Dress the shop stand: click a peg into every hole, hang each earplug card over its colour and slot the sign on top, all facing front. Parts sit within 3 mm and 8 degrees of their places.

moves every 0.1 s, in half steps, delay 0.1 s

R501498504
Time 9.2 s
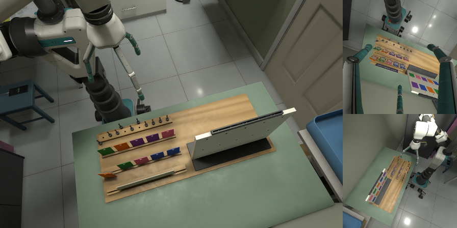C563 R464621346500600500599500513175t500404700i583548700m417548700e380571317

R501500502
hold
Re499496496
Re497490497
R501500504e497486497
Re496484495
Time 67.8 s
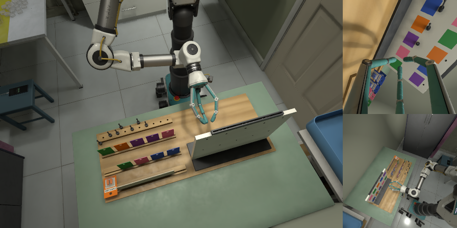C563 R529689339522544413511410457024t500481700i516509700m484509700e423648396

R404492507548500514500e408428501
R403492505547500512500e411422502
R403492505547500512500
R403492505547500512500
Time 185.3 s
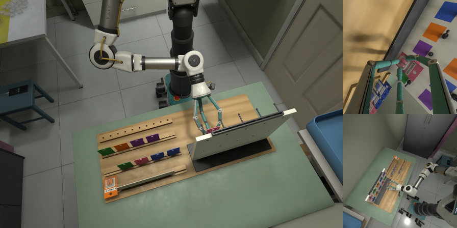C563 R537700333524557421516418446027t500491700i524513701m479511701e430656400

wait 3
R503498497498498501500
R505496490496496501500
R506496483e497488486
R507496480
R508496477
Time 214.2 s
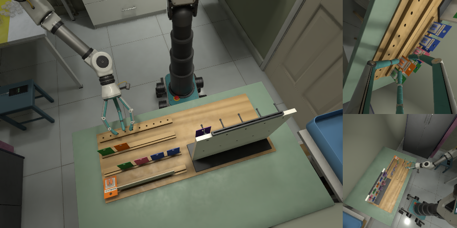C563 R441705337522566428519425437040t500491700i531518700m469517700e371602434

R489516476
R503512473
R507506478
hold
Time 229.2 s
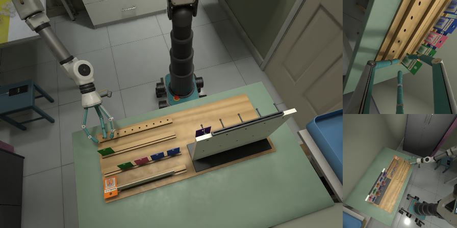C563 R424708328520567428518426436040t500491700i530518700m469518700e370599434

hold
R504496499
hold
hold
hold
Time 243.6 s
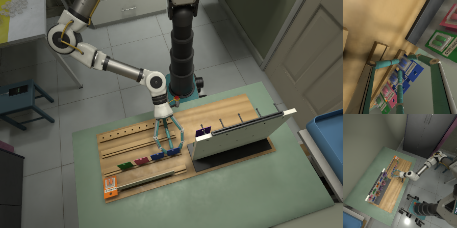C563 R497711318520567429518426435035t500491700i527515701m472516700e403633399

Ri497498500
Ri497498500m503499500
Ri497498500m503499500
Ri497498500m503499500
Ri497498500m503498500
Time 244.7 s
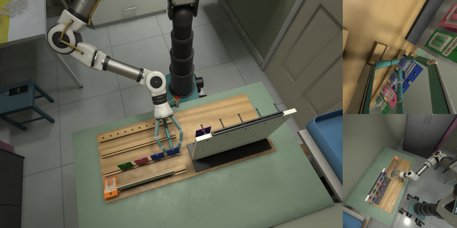C563 R497710318520567429518426435027t500491700i521512701m476513701e402633399

R504452505m504499499e488480496
R512448515497500499500e490484497
R525460527
R548478546
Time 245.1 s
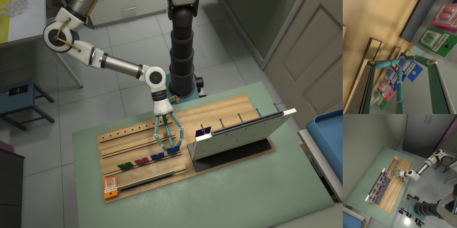C563 R498703319520567428518425436026t500491700i521511701m477512701e401630398

R571488567496500500500
R589494581e550550491
R603496589496500500500e567558489
R614496585495500498500e582562486
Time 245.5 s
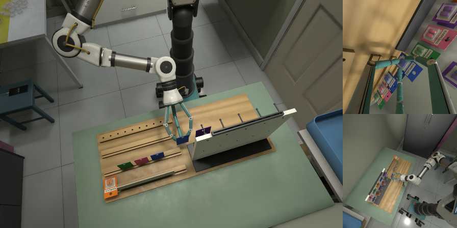C563 R511702331521565427518424437026t500491700i521511701m477512701e409638396

R622496577e597564484
R627496569495500498500e608564484
R629494564496500500500e617560487
R632494559496500500500e623556491
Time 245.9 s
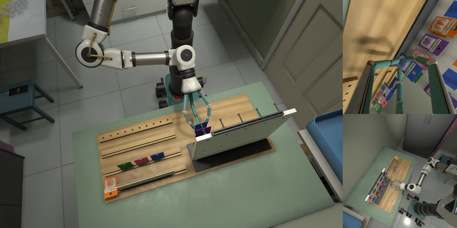C563 R532701343522563425517422440026t500491700i521511701m477512701e427649394

R634496558496500500500e627550496
R634496553495500498500e630544499
R636494546495500498500e632536503
R638494535495500498500e633526507
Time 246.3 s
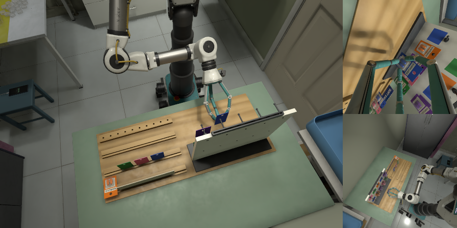C563 R554701352522561423516420442026t500491700i521511701m477512701e450657393

R639494522496498500500e631514507
R631496512496498500500e623506508
R615496505e606500509
R590496493497500499500e581494503
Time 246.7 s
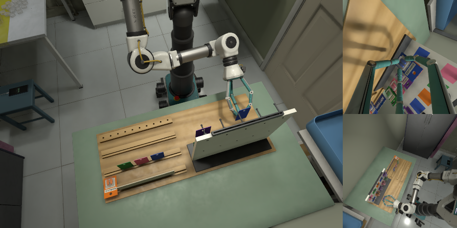C563 R577700354522559422516419444026t500491700i521511701m477512701e472659395

R562496478497500499500
R538496466
R523498465499498498500
R513498473
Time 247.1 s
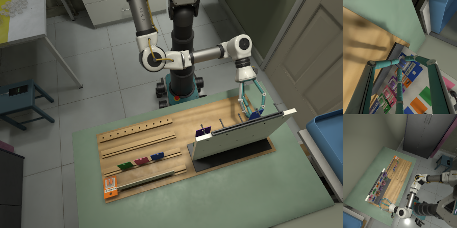C563 R585700350522558421516418445026t500491700i521511701m477512701e480657395

hold
hold
hold
hold
hold
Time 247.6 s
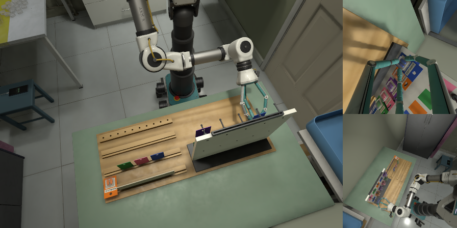C563 R586700348523557422516418445026t500491700i521511701m477512701e480657394

R501498502
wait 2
R504498499498502501500
R506498493496502501500
R508498486494502502500
R508498482493502503500
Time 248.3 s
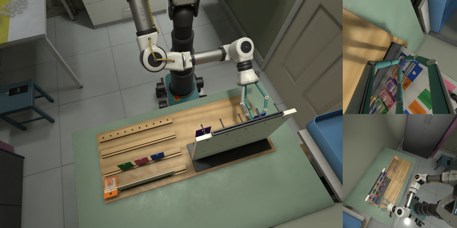C563 R586700346522556420515417446026t500491700i521511701m477512701e481657394

R509498479
R510498481
R508498482e506488489
R508500482
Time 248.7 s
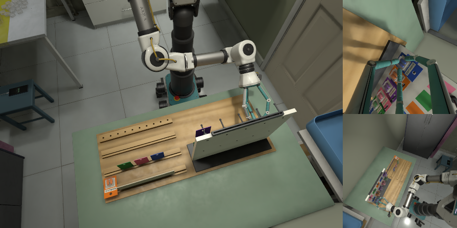C563 R588700343521555419516416448026t500491700i521511701m477512701e482656394

R507500480
R506502483
R506502489
R504504494
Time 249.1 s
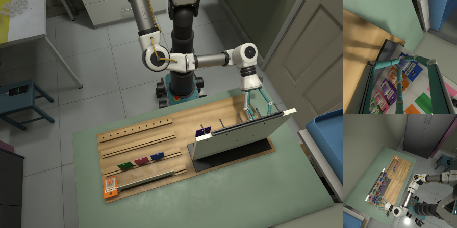C563 R588700340521555419516416448026t500491700i521511701m477512701e483655392

hold
hold
hold
Ri502501500m497502500
hold
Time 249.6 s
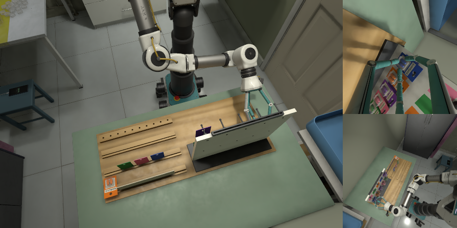C563 R589701339521555419516416448026t500491700i521512701m477513701e483655392

hold
Ri502501500m498501500
Ri501501499m499501499
Ri501501499m499501499
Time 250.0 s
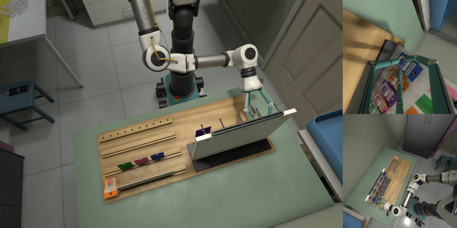C563 R589701339521555419516416448031t500491700i523513700m473515700e483655392

Ri501501499m499501499
Ri502501500m498502500
Ri502501500m498502500
Ri502502500m498502500
Ri502501500m498501500
Ri502501500m498501500
Ri502501500
Ri502501500
R499498509i502501500
R496498519i502501500
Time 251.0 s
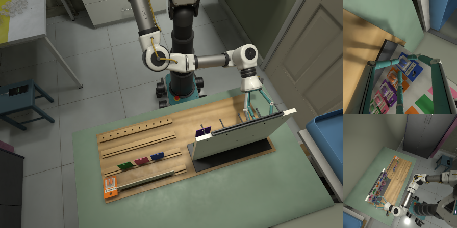C563 R589701339521555419516416448038t500491700i528516700m469518700e483655392

R492500535i502501500
R485500551i502501500
R475500552503500501500e476514509
R459500539e462510502
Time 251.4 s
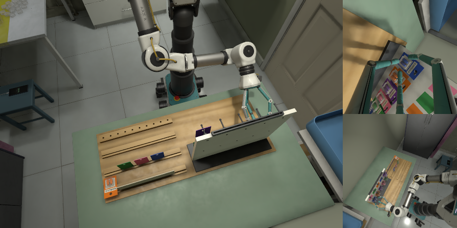C563 R587701345521555419516416448040t500491700i530517700m469518700e481657395

R437500515503500501500e438504489
R410502494503500501500e411500485
R388502481504498500500e384494482
R370502475e368486484
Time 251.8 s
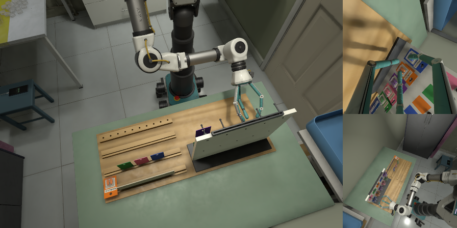C563 R575701347521557420516418446040t500491700i531518700m469518700e468657392

R363502473504500500500e359480490
R359502473505500502500e359474494
R361502472505500502500e357468501
R359504473505500502500e357460508
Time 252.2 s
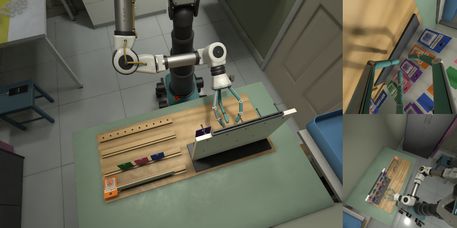C563 R552702342522559422517419443040t500491700i531518700m469518700e444653391

R359504473504500500500e358452516
R359502473504500500500e360446521
R361502472504498500500e365440528
R361502472505498502500e370434535
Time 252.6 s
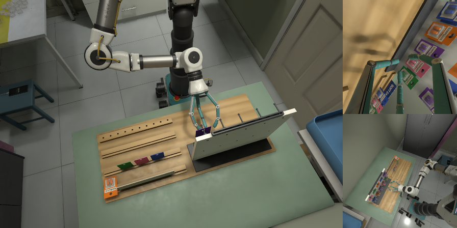C563 R528703337522561424518421441040t500491700i531518700m469518700e420645394

R359502473505500502500e375430542
R359502473505500502500e383426547
R361502472504500500500e389424551
R361502472504498500500e397422557
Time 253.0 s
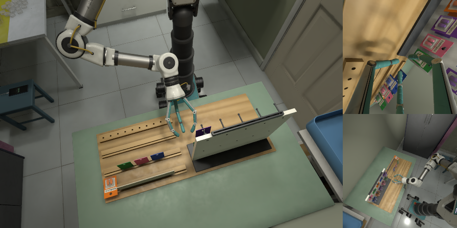C563 R504704333522564426519423439040t500491700i531518700m469518700e400633401

R370502475504498500500e412426555
R387502479e429436551
R417502478503500501500
R447506473503500501500
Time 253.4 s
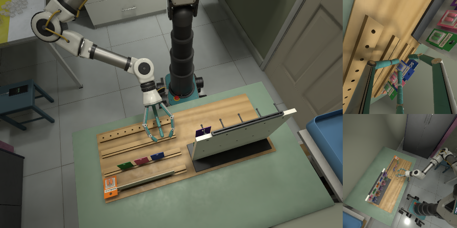C563 R483705328523566428519425437040t500491700i531518700m469518700e388622409

R477508468503500501500
R497510469
R506508476
hold
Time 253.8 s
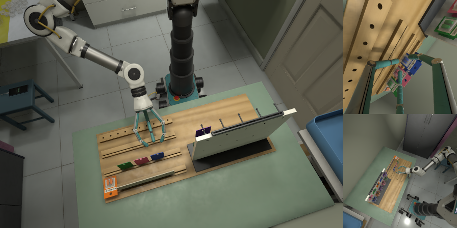C563 R478707323522567429520425436040t500491700i531518700m469518700e388622409

hold
hold
hold
R504502494
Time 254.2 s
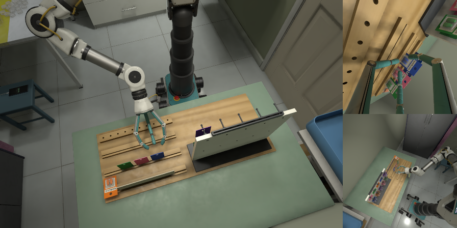C563 R478707322522567429520426436040t500491700i531518700m469518700e388622408

R507508484500502500500
R512514470500504500500
R515518460
R515514460
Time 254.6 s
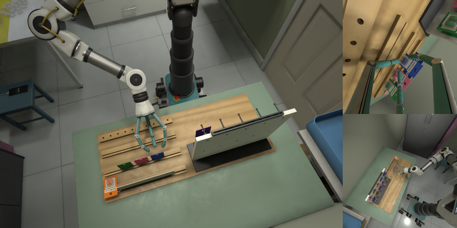C563 R479710317521567429519426436040t500491700i531518700m469518700e391624406

R511510468500502500500
R506504483
hold
R502498499
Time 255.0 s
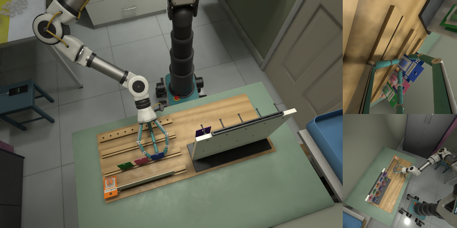C563 R481711313521567429518426436040t500491700i531518700m469518700e393626404

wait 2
Ri498499501m501499501
hold
Rm502499501
Ri497498500m503498500
Ri497498500m503498500
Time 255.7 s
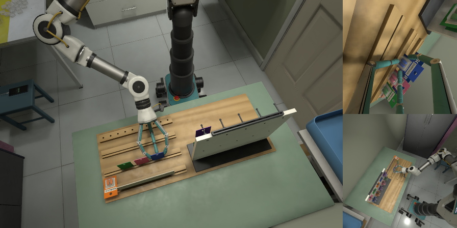C563 R481711313521567429518426436037t500491700i528516701m471517701e394626404

Ri497498500m503498500
Ri497498500m503498500
Ri497498500m503498500
Ri497498500m503498500
Ri497498500m503498500
